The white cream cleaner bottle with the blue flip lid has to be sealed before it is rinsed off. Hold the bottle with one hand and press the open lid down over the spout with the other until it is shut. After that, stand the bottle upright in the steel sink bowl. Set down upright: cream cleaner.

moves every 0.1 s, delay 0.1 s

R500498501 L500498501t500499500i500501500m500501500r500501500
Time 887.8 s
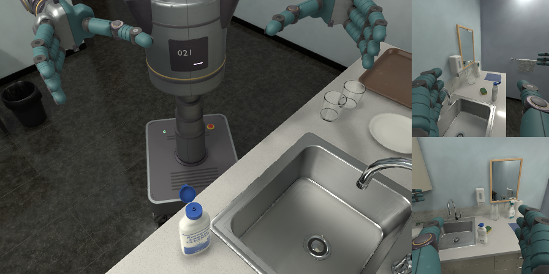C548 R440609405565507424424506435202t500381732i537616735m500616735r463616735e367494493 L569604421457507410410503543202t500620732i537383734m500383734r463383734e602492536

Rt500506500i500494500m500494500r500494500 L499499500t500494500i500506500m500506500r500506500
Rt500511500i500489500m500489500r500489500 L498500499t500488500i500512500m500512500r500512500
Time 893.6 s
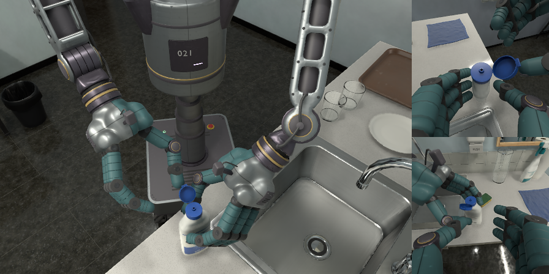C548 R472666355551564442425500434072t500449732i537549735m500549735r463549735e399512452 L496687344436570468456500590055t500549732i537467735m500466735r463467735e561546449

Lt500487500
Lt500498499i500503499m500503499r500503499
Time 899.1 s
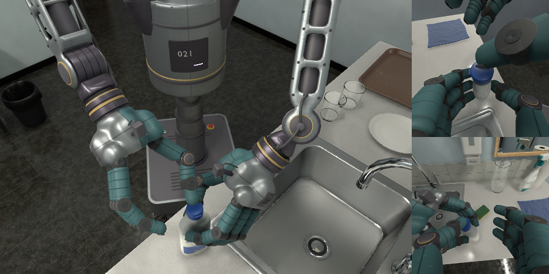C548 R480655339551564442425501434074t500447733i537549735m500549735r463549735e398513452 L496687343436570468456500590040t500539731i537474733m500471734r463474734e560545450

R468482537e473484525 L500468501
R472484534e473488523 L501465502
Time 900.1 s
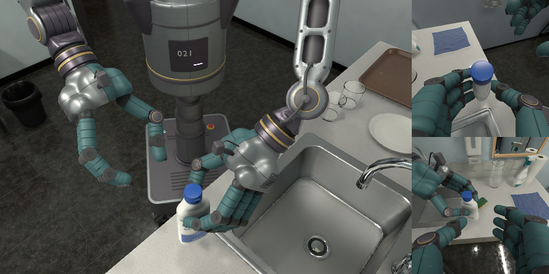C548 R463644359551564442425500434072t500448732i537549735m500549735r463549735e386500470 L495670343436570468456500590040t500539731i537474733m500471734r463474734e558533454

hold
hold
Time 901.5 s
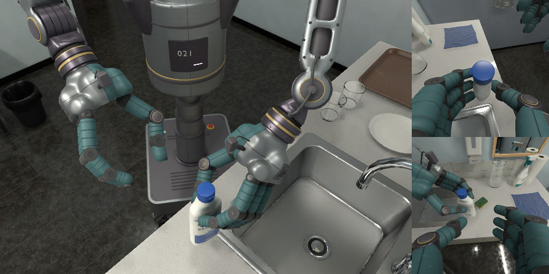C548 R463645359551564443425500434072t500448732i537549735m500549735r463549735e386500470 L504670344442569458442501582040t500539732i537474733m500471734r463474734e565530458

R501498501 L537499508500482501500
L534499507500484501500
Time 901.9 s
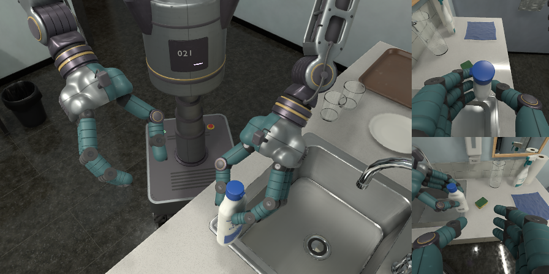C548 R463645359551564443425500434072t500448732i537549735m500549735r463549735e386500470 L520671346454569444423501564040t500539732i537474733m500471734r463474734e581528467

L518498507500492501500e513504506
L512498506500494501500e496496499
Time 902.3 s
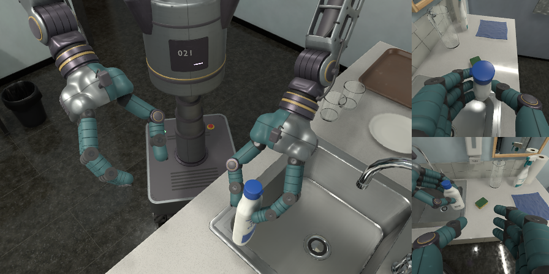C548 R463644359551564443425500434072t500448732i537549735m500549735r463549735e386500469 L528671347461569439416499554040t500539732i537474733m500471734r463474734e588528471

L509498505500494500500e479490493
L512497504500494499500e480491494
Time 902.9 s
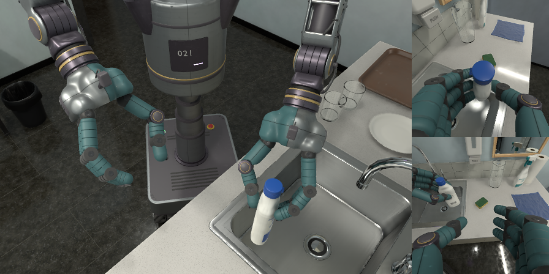C548 R463645359551564443425500434072t500448732i537549735m500549735r463549735e386500469 L541672349475569432406499534040t500539732i537474733m500471734r463474734e572518469

L534522506500482499500e463510478
L529535505500485499500e468524472
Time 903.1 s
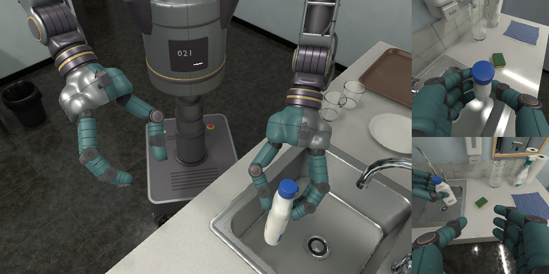C548 R463645359551564443425500434072t500448732i537549735m500549735r463549735e386500469 L549675350484569429402498520040t500539732i537474733m500471734r463474734e565516467

L520548505501489498500e475537469
L511552503
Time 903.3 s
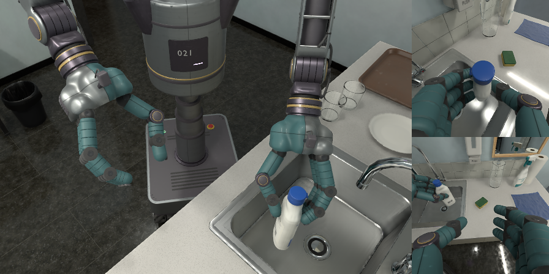C548 R463645359551564443425500434072t500448732i537549735m500549735r463549735e386500469 L555684351491569428401498511040t500539732i537474733m500471734r463474734e559520462

L503553502500497499500
L500553503
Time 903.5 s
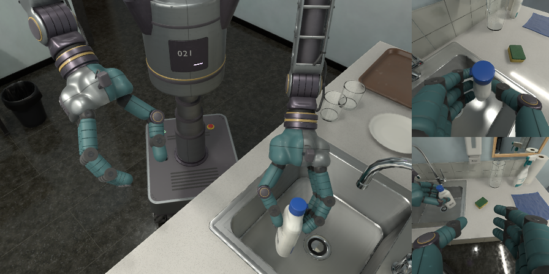C548 R463645359551564443425500434072t500448732i537549735m500549735r463549735e386500469 L557700350494569428400499508040t500539732i537474733m500471734r463474734e557534453

L499550504e490550477
L499546503e490547481
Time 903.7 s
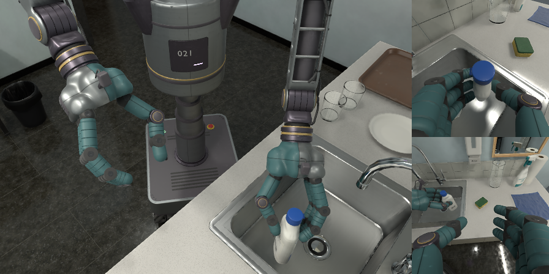C548 R463645359551564443425500434072t500448732i537549735m500549735r463549735e386500470 L557709351494569428400499507040t500539732i537474733m500471734r463474734e557539451

L498538503e494541486
L498531503e497534490
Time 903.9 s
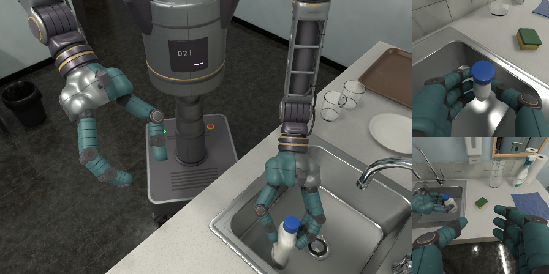C548 R463645359551564443425500434072t500448732i537549735m500549735r463549735e386500470 L557719351495569428400500507040t500539732i537474733m500471734r463474734e555549447

L499521503e498526493
L499515503e499520495
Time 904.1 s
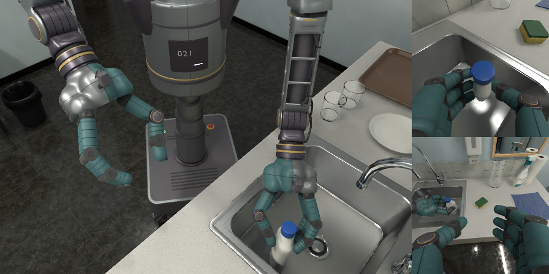C548 R463645359551564443425500434072t500448732i537549735m500549735r463549735e386500470 L557726351495569428400500507040t500539732i537474733m500471734r463474734e554558444

L499510503t500483495i500509497m500509498r500510496e500514497
L500505501e501511498
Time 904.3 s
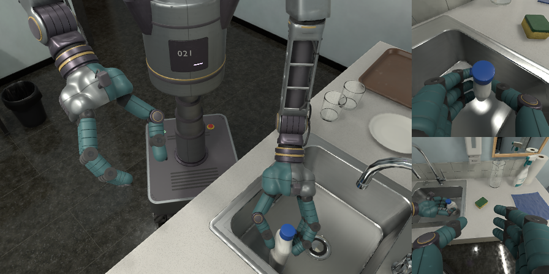C548 R463644359551564443425500434072t500448732i537549735m500549735r463549735e386500470 L557729351495569428400500507040t500539732i537474733m500471734r463474734e554561444

L500503502e500510498
L500501503e500506499
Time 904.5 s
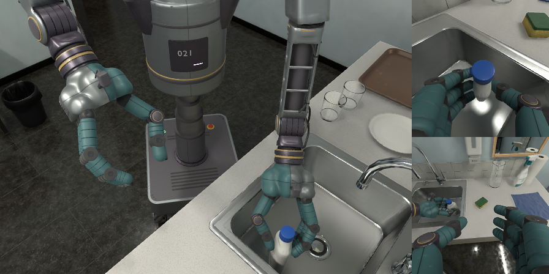C548 R463645359551564443425500434072t500448732i537549735m500549735r463549735e386500470 L557730351495569428400500507040t500539732i537474733m500471735r463474733e554562444

L500501503e500506499
Le501506499
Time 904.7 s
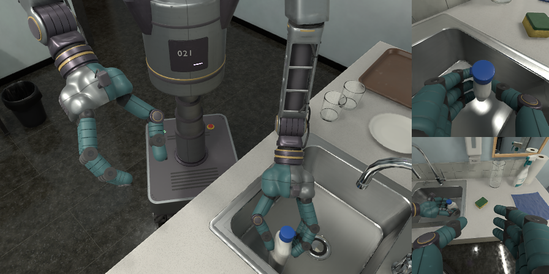C548 R463645359551564443425500434072t500448732i537549735m500549735r463549735e386500469 L557730351495569428400500507040t500539732i537474733m500471735r463474733e554562444

hold
hold
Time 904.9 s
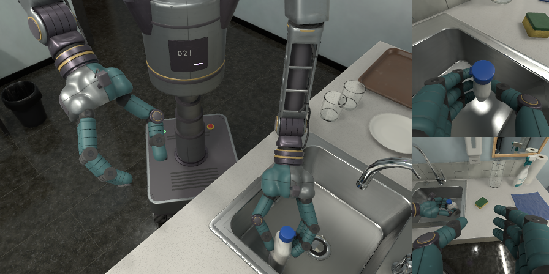C548 R463645359551564443425500434072t500448732i537549735m500549735r463549735e386500469 L556730351495569428400500507040t500539732i537474733m500471735r463474733e554562444

L500500503t500484495i500508497r500508497
L500501503t500493498i500504499m500504499r500504499
L500500503t500501500i500499500m500499500r500499500
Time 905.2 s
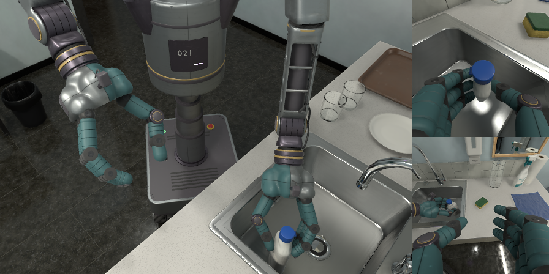C548 R463645359551564443425500434072t500448732i537549735m500549735r463549735e386500469 L556730351495569428400500507040t500539732i537474733m500471735r463474733e554562444

L500499503t500501500
L500498503t500501500i500498500m500498500r500498500
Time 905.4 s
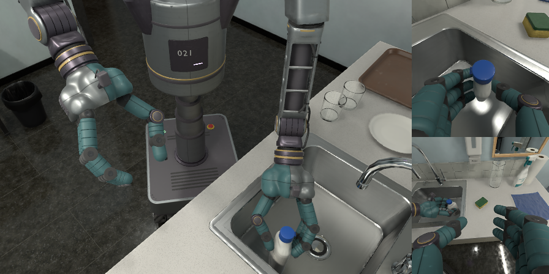C548 R463645359551564443425500434072t500448732i537549735m500549735r463549735e386500469 L556730351495569428400500507042t500540732i537474734m500471735r463474733e554562444

L501497504t500502500i500498500m500498500r500498500
L501492507t500504500i500496500m500496500r500496500
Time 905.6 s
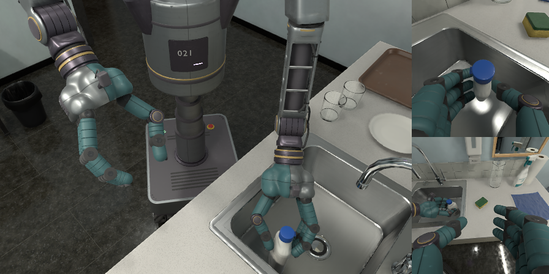C548 R463645359551564443425500434072t500448732i537549735m500549735r463549735e386500469 L556730351495569428400500507044t500541732i537472734m500470735r463473733e554562444

L501487511t500510500i500485500m500487500r500486501
L501481516t500514500i500480501m500482500r500480501
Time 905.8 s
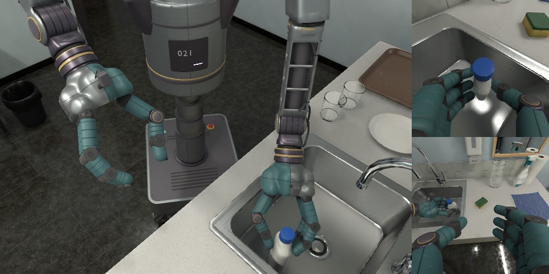C548 R463645359551564443425500434072t500448732i537549735m500549735r463549735e386500469 L557729352495569428400500507047t500543732i537471734m500468735r463471734e555560444

L501475521500500500500t500517500i500479501m500480500r500478501
L501468524t500518500i500481500m500482500r500480500
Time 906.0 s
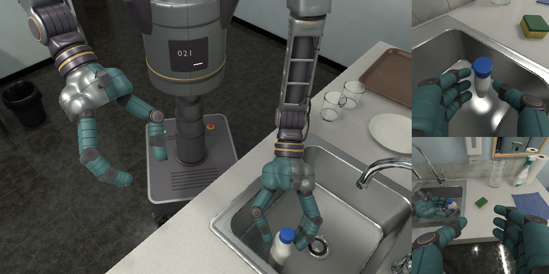C548 R463645359551564443425500434072t500448732i537549735m500549735r463549735e386500469 L557724357495569428400500506070t500553732i537455734m500454735r463456735e555553446

L501462526500500500500t500514500i500485500m500486500r500485500e502465512
L502458527t500507500e502461515
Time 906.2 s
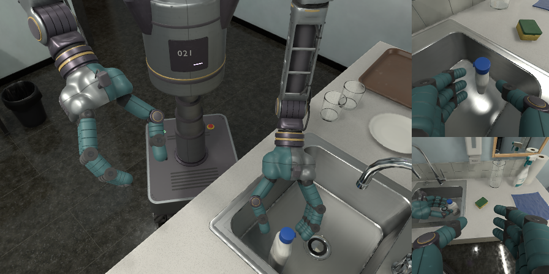C548 R463645359551564443425500434072t500448732i537549735m500549735r463549735e386500469 L557719361496569428400500506087t500561732i537447735m500446735r463446735e556549447

L501457527t500501500e505459518
L501460525r500498500e506463518
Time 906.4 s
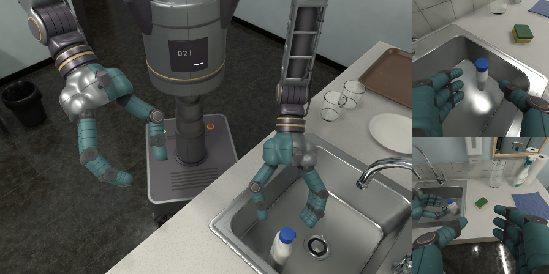C548 R463645359551564443425500434072t500448732i537549735m500549735r463549735e385500469 L558710366496569428400501506100t500567732i537439735m500439735r463439735e556540450

L502465522e505469517
L501474516t500499500
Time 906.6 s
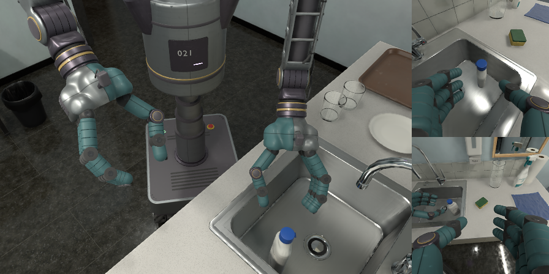C548 R463644359551564443425500434072t500448732i537549735m500549735r463549735e385500469 L558701372496569428400501506101t500567732i537438735m500438735r463438735e556531455

L501481510
L501489506t500499500
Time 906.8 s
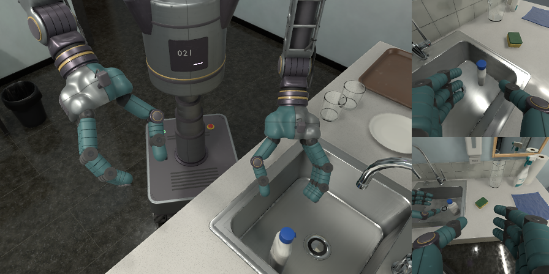C548 R463645359551564443425500434072t500448732i537549735m500549735r463549735e385500469 L558695376496569428400500506101t500567732i537438735m500438735r463438735e557525458

L501494503
hold
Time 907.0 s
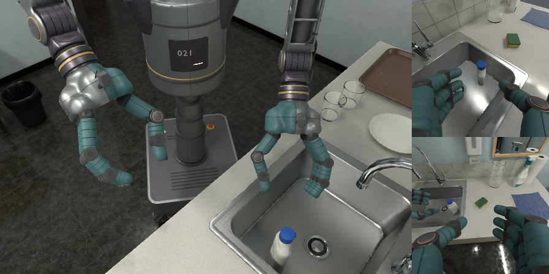C548 R463645359551564443425500434072t500448732i537549735m500549735r463549735e386500469 L558693377496569428400500506101t500566732i537438735m500438735r463438735e558522460

hold
hold
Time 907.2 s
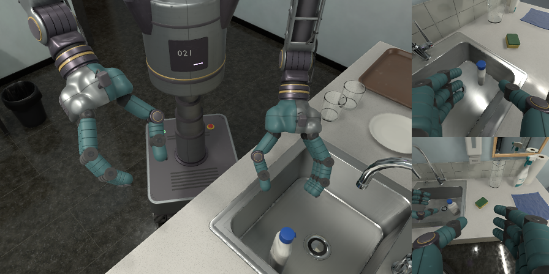C548 R463645359551564443425500434072t500448732i537549735m500549735r463549735e386500469 L558692377495569428400500506101t500566732i537438735m500438735r463438735e558522460

hold
hold
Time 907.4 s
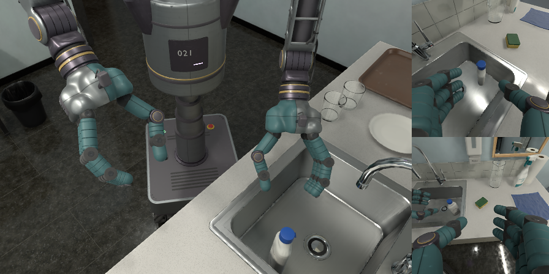C548 R463645359551564443425500434072t500448732i537549735m500549735r463549735e386500469 L558693377495569428400500506100t500566732i537438735m500438735r463438735e558522460

L500499502
hold
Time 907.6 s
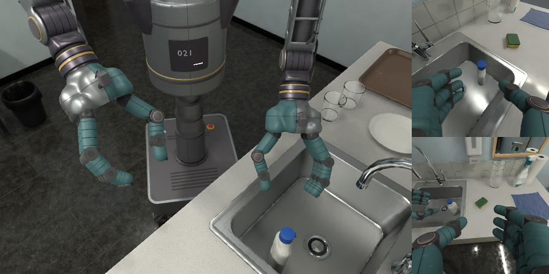C548 R463645359551564443425500434072t500448732i537549735m500549735r463549735e386500469 L558693377495569428400500506100t500566732i537438735m500438735r463438735e558522460

hold
L500498501
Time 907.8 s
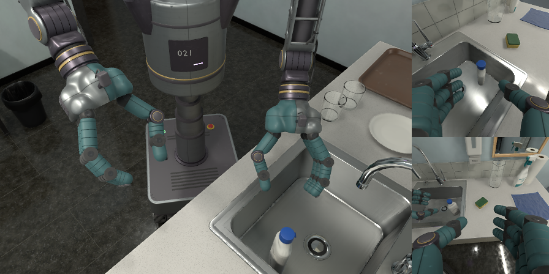C548 R463645359551564443425500434072t500448732i537549735m500549735r463549735e386500469 L558693377495569428400500506100t500566732i537438735m500438735r463438735e558522460

hold
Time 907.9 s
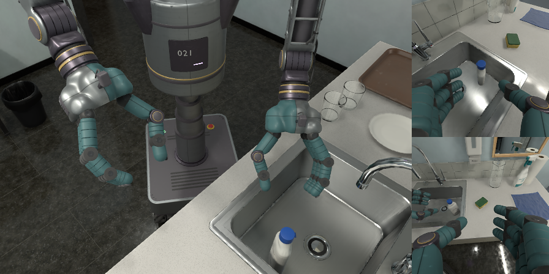C548 R463645359551564443425500434072t500448732i537549735m500549735r463549735e386500469 L558693377495569428400500506100t500566732i537438735m500438735r463438735e558522460

hold
hold
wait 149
done
